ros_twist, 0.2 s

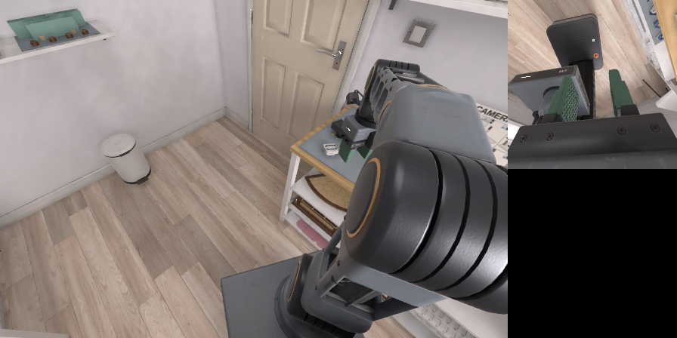R 319 -198 347, -1 0 -100, 1 -100 0, 43. Base. Head -15 50. Camera 16 147 737, 62 -17 -77, -26 -97 0

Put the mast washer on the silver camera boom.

twist: {linear: {x: 0.000, y: 0.000, z: 0.000}, angular: {x: 0.00, y: 0.00, z: 0.00}}
gripper: {position: 0.043}
cmd_vel: {linear: {x: -0.249, y: 0.000}, angular: {z: 0.00}}
head: {pan: 0.00, tilt: 0.00}
